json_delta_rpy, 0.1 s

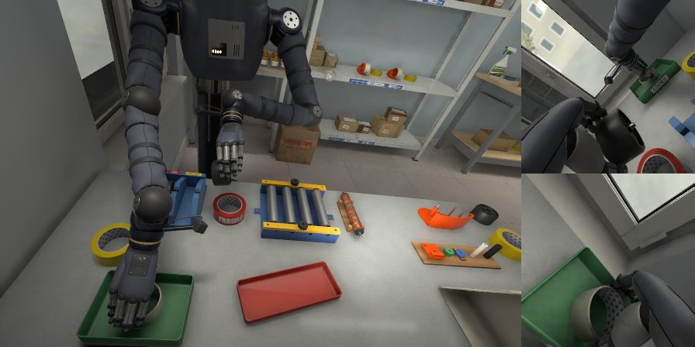R 743 -293 48, -5 -21 -98, 98 -20 -1, 79, tips 14 0 124, 21 96 126, 4 94 125, -12 90 122, -27 91 109. L 483 -58 182, 43 4 -90, -85 37 -39, 68, tips 16 -6 125, 21 -90 125, 4 -87 125, -12 -82 122, -27 -81 111. Base. Camera 1033 -193 628, -72 32 -62, 30 94 14

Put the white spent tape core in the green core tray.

{"right": {"position": {"x": -1.3, "y": -0.7, "z": 18.9}, "rotation": {"roll": -0.4, "pitch": 0.6, "yaw": -1.5}, "grip": 0.89, "thumb": {"thumb_x": 0.0, "thumb_y": -1.4, "thumb_z": 0.0}, "index": {"index_x": 0.0, "index_y": -0.7, "index_z": 1.0}, "middle": {"middle_x": 0.0, "middle_y": 2.1, "middle_z": 0.0}, "ring": {"ring_x": 0.0, "ring_y": 2.3, "ring_z": 0.0}, "little": {"little_x": 0.1, "little_y": 1.7, "little_z": -0.9}}, "left": {"grip": 0.55, "thumb": {"thumb_x": -1.7, "thumb_y": -0.9, "thumb_z": 0.0}}}
